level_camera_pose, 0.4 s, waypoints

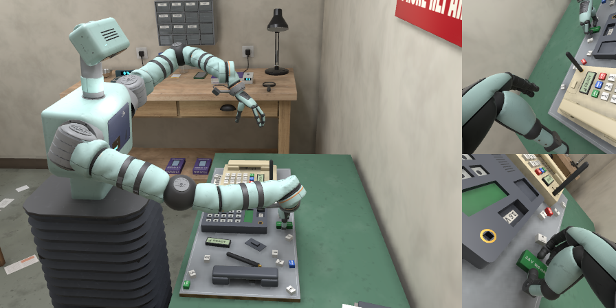R 138 736 1027, 0 100 0, 16 0 99, 11, tips 14 22 91, 15 54 92, 5 36 60. L 47 540 1396, 0 100 0, -86 0 50, 81, tips 13 10 103, 18 -89 104, 3 -90 105. Base. Camera 756, -1 43 90, 100 3 0
R534684507500600500516500599011t500500500i500500500m500500500 L512635599500600500414500550081t500500500i500500500m500500500 B500500500

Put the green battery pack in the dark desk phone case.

R534681507500600500516500599000t500506498i501493497m500500496
